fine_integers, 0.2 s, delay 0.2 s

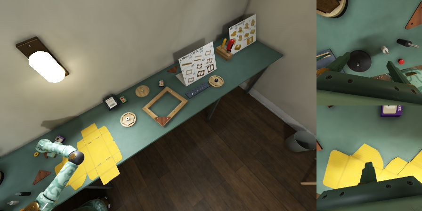R 503 -321 855, 0 0 -100, 68 -73 0, 0. L 404 192 945, 0 0 -100, -52 -85 0, 108. Base. Camera -210 -926 1999, 47 -21 -86, -54 -84 -9
50309,-32061,85536,29210,11551,36,0,40358,19243,94472,-30233,8510,15,10801,0,0,0

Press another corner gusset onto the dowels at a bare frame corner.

51948,-30384,85383,29549,10655,28,4000,40817,17496,94821,-29792,9950,21,10801,-5,-10,-3
